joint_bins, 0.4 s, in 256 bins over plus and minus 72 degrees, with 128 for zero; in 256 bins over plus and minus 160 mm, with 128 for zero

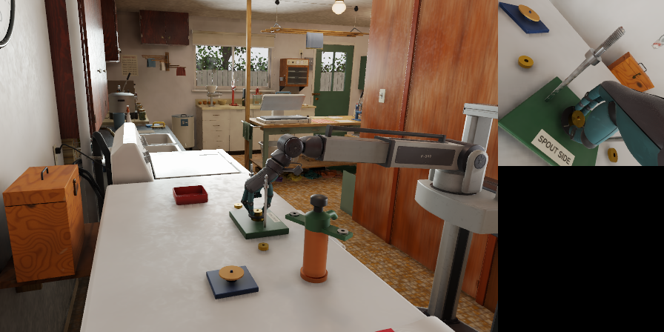R joints -7 94 225 0 -59 -6, 825 111 993, 0 -8 -100, 98 21 -1, 29, tips 15 25 122, 24 70 123, 6 69 123, -9 31 78, -19 32 70. Torso joints 618. Base. Camera 1049 1163 1414, -18 -95 -25, -98 18 2

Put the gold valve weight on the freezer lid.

128 128 128 128 128 128 30 129 134 126 128 126 128 128 126 127 128 127 126 129 127 125 128 128 128 128
